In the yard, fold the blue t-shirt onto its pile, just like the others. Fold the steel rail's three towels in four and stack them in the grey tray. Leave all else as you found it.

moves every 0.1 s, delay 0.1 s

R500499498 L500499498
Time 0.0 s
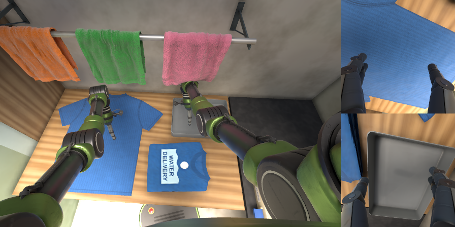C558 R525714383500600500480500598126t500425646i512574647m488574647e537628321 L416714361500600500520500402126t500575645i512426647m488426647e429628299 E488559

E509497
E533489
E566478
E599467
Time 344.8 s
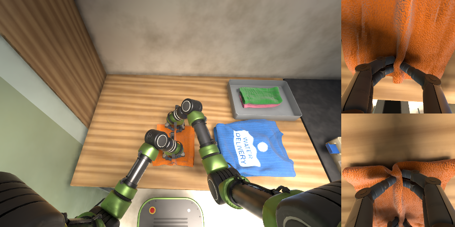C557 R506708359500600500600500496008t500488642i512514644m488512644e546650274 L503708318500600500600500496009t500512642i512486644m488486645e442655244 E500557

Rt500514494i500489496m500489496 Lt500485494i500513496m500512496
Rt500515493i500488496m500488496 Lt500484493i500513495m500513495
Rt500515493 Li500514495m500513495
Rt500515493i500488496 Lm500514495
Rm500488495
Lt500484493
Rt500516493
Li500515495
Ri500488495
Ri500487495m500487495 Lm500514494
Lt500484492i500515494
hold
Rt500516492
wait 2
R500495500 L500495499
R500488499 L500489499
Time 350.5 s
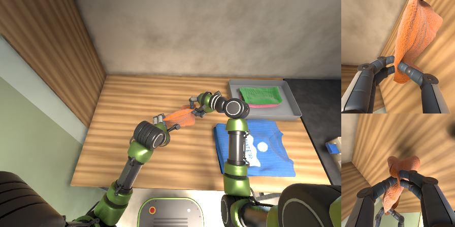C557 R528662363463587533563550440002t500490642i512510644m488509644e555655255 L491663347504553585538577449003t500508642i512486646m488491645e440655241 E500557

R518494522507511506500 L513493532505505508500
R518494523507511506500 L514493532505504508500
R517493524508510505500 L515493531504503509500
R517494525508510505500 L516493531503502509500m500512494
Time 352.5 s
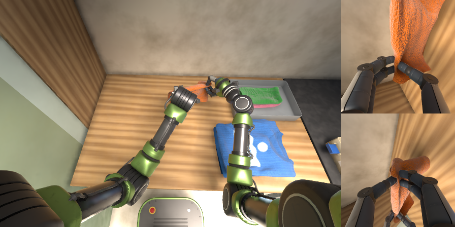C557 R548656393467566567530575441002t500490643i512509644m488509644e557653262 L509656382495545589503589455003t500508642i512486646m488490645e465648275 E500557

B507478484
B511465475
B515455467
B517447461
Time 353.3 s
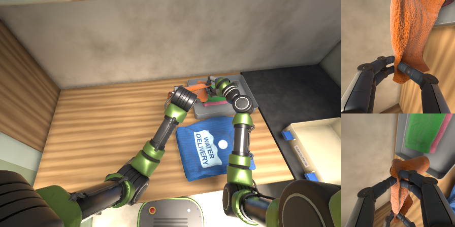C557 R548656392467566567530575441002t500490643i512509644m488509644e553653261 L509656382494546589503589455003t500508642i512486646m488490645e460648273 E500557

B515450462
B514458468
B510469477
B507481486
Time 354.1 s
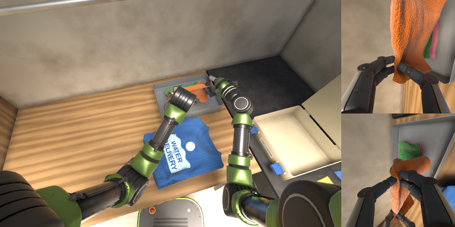C557 R547656392466566567530575441002t500490643i512509644m488509644e557654262 L508656382494545589503589455003t500508642i512486646m488490645e464648275 E500557

hold
hold
hold
hold
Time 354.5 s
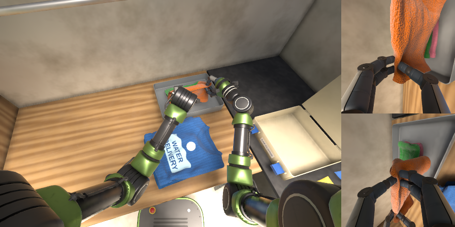C557 R548656393466566567530575441002t500490643i512509644m488509644e556653262 L509657382494545589503589455003t500508642i512486646m488490645e464648275 E500557

hold
hold
hold
hold
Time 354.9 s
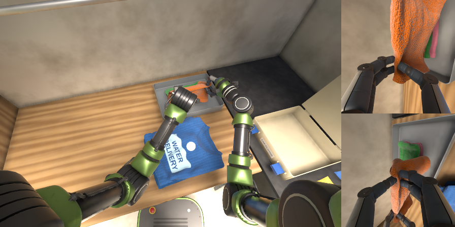C557 R548656393467566567530575441002t500490643i512509644m488509644e557653262 L509656382494545589503589455003t500508642i512486646m488490645e465648275 E500557

hold
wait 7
R499499499
R499498501 L499499501
R499497505 L499498505
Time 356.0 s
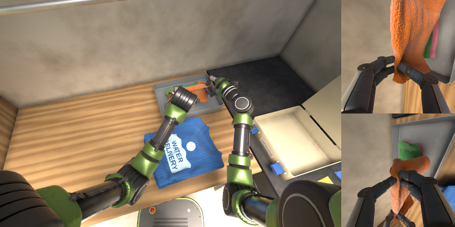C557 R548656393467566567530575441002t500490643i512509644m488509644e557653262 L509656382494545589503589455003t500508642i512486646m488490645e465648275 E500557

R498495512 L498496512
R498493519 L498495519
R498491524 L497494524
R498491527 L497495526
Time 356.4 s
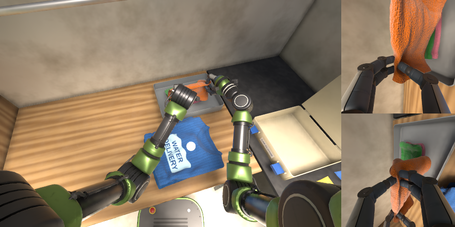C557 R548655396467566567530575441002t500490643i512509644m488509644e557653266 L509656386494545589503589455003t500508642i512486646m488490645e466647278 E500557

R497491528 L497494527
R497492528 L497495527
R497492527 L496495527
R497492527 L496495528
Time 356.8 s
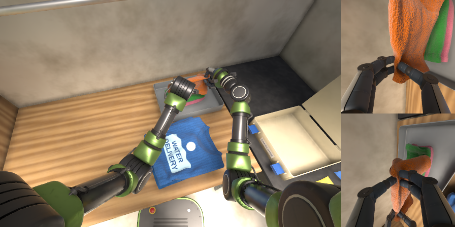C557 R547653405466566567530575441002t500490643i512509644m488509644e558650274 L508654394494545589503589455003t500508642i512486646m488490645e467644284 E500557

R497493528 L496496528
R496493528 L496497528
R495494528 L495497528
R495495528 L494498528
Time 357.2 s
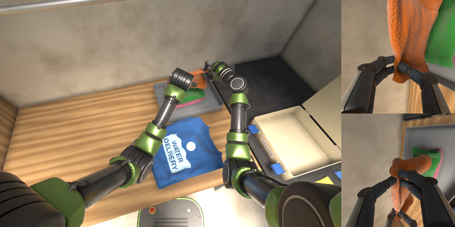C557 R546651414466566567530575441002t500490643i512509644m488509644e559647283 L507653404494545589503589455003t500508642i512486646m488490645e469640291 E500557

R494497528 L493498528
R493498527 L492500527
R492501527 L491502527
R492503526 L491504526500500500500
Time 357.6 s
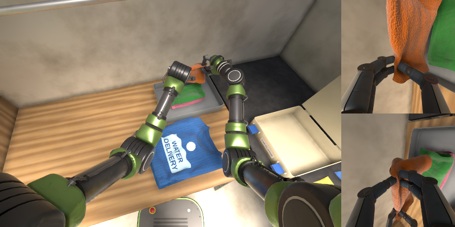C557 R545650424466566567530575441002t500490643i512509644m488509644e559643291 L506653413494545589503589455003t500508642i512486646m488490645e470635297 E500557

R492506526 L491507526
R492508526 L491509525
R492511524 L491511524
R493513523 L492514522
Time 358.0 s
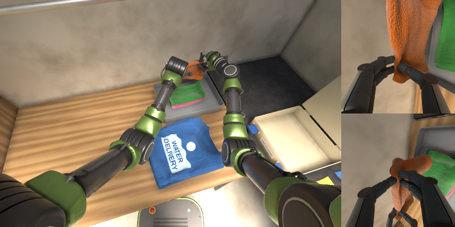C557 R542652433466566567530575441002t500490643i512509644m488509644e559638299 L503655422494545589503589455003t500508642i512486646m488490645e470631303 E500557

R494517519 L493517520
R495520515 L494522515
R497523508 L496524508498500500500
R499524500498500499500 L498526500496500500500
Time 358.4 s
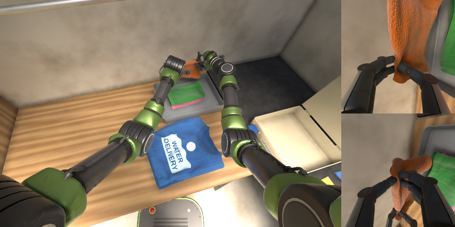C557 R540658440466566567530575441002t500490643i512509644m488509644e558633305 L502661429494545589503589455003t500508642i512486646m488490645e470626308 E500557

R501523492497500499500 L501523492494500499500
R503520485496500498500 L503521484492500499500
R505519480496500498500 L504519480491501499500
R506517478496500498500 L505519478490501499500
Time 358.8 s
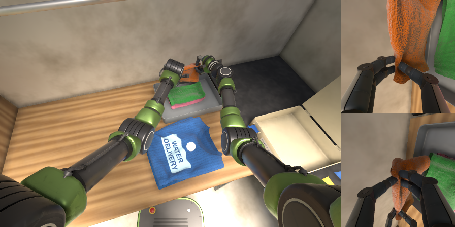C557 R540666439467568565531573439002t500490643i512510644m488509644e558633305 L502669428494550586504587450003t500508642i512486646m488490645e470625309 E500557

R506518477495500498500 L505518478489501499500
R505518477495500497500 L505518477489500500500
R505518477495500497500 L505518477490500500500
R505519477495500497500 L505518478490500500500
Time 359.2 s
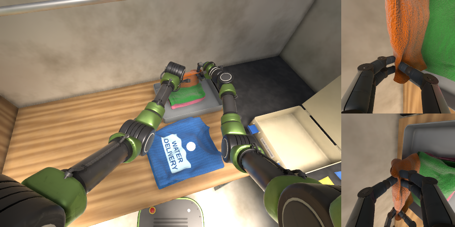C557 R542672432469572562532569435002t500490643i512510644m488509645e558637300 L504675422495560580504580440003t500508642i512486646m488491645e471626308 E500557

R506518478495500497500 L505518478490500499500
R506519478494500497500 L505519478490500499500
R505519479494500497500t500517492 L504519479490500499500
R505519479494500497500 L504520479489500499500
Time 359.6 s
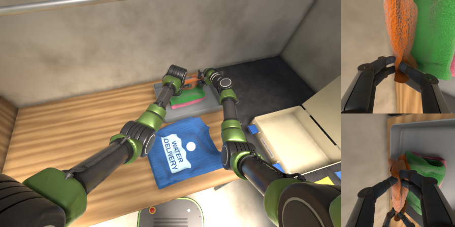C557 R544679425471577557535564432002t500491643i512510644m488509645e558640295 L505681415495568573504573432003t500508642i512487646m488491644e471627307 E500557

R505519479494500497500m500486494 L504519479489500499500
R506519478495500498500i500487494 L505519478489500499500t500484492
R505517480495500498500i500486494 L505517480490500499500
R504514483496500498500 L504514483492500499500
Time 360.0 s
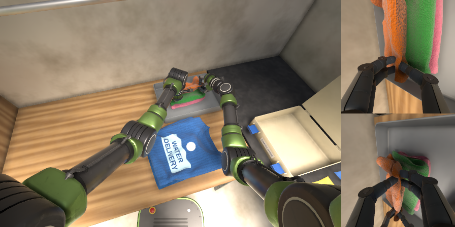C557 R546685419474581552537559428001t500491643i512510645m488510645e558643290 L507688408496576565505565424003t500509642i512487646m488491644e472626307 E500557

R503509488 L502509488494500500500
R501504493498500499500
hold
hold
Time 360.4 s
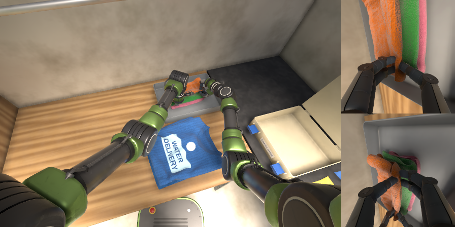C557 R547689414475583549538555426001t500491643i512510645m488510645e558644288 L508692404496581559505559419003t500509643i512487646m488491644e473625308 E500557

L499499498
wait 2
R500500497 L499500496
R501501494 L500501494
R501503491 L501503491
